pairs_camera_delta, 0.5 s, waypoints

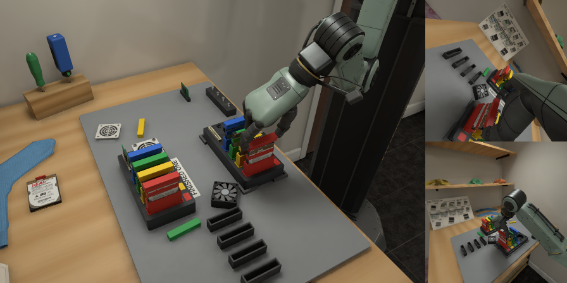R 111 -7 771, -8 56 82, -89 33 -31, 48, tips 19 10 149, 20 100 150, 8 54 75, -13 51 68. Base. Camera 649, 0 -76 -65

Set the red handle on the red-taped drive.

position x=+2 y=+4 z=+9 rotation rx=+0.1 ry=+0.4 rz=+0.5 grip=-15 thumb thumb_x=+1 thumb_y=+19 thumb_z=-1 index index_x=+1 index_y=-19 index_z=-1 middle middle_x=+0 middle_y=+0 middle_z=+1 ring ring_x=+0 ring_y=+0 ring_z=+0 | base forward=+0 left=+0 turn_left=+0.0
